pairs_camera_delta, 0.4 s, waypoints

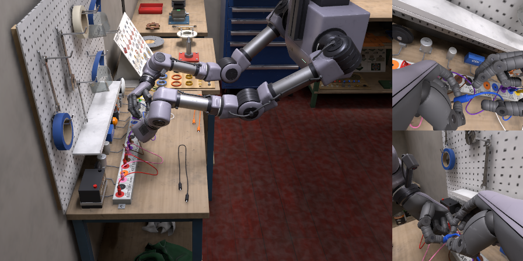R -206 -63 1587, 24 96 -14, -78 11 -61, 23, tips 15 28 124, 22 66 125, 5 66 125, -11 40 66, -27 38 60. L -192 -12 1590, 14 0 99, 84 -53 -11, 1, tips 15 -34 108, 22 -55 110, 5 -45 63, -12 -43 56, -28 -40 51. Base. Camera 1000, 0 -83 -56

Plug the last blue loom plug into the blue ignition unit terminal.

R: position x=+9 y=+24 z=-3 rotation rx=-0.3 ry=+0.0 rz=+1.3 grip=-7 thumb thumb_x=+0 thumb_y=+5 thumb_z=+0 index index_x=+0 index_y=-5 index_z=+0 middle middle_x=+0 middle_y=-5 middle_z=+0 ring ring_x=+0 ring_y=+0 ring_z=-1 little little_x=+0 little_y=+1 little_z=-1 | L: position x=-1 y=-1 z=+0 rotation rx=+0.0 ry=-0.1 rz=+0.0 grip=-1 thumb thumb_x=+2 thumb_y=-6 thumb_z=-2 index index_x=-1 index_y=+6 index_z=-3 middle middle_x=+0 middle_y=+0 middle_z=+0 ring ring_x=+0 ring_y=+0 ring_z=+0 little little_x=+0 little_y=+0 little_z=+0 | base forward=+0 left=+0 turn_left=+0.0
